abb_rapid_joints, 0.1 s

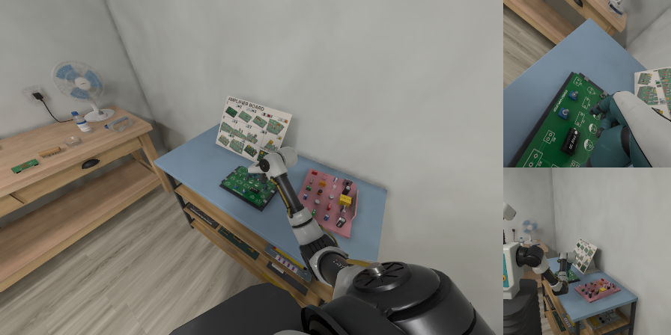R joints 21 20 104 36 -88 -19, 520 -279 67, 0 0 -100, 88 47 0, 65, tips 16 -8 124, 15 100 125, 6 44 74, -10 40 66, -22 39 60. Torso joints 349. Base. Head -26 41. Camera 84 -41 636, 65 -33 -68, -44 -90 1
MoveAbsJ [21.3,20.0,104.2,35.5,-87.8,-18.8], vmax, fine, tool0;
g_MoveTo 64.9;
Set_thumb [15.7,-7.9,124.1];
Set_index [15.3,100.4,125.4];
Set_middle [6.2,43.6,74.2];
Set_ring [-10.2,40.0,66.4];
Set_little [-21.6,38.6,59.7];
Set_torso [349.4];
Set_base [0.0,0.0,0.0];
Set_head [-25.8,41.3];

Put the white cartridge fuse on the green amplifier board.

g_MoveTo 69.6;
Set_thumb [15.0,-11.5,123.2];
Set_index [15.4,105.4,123.5];
Set_middle [6.1,43.1,73.9];
Set_ring [-10.2,40.0,66.3];
Set_little [-21.2,38.5,59.6];
Set_head [-25.6,41.3];
